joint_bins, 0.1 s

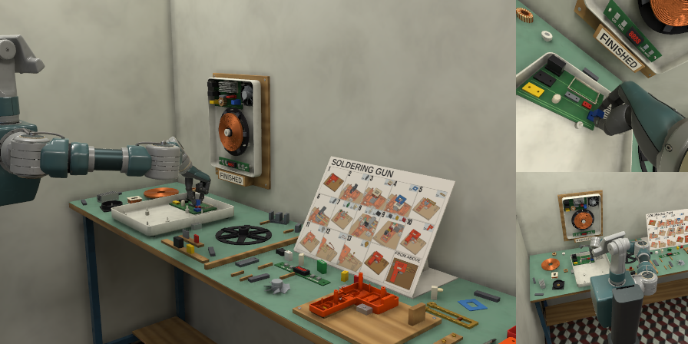R joints 83 22 -91 81 -130 70 -111, 668 1 55, -1 0 -100, 100 -3 0, 4, tips 15 33 124, 16 57 126, 7 45 63, -10 43 56, -22 42 51. Torso joints 619. Base. Camera -387 -1692 605, 60 77 -22, 79 -62 -1

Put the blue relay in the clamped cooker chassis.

128 128 128 128 128 128 128 0 128 128 128 128 128 128 128 128 128 128 128 128 128 128 128 128 128 128 128
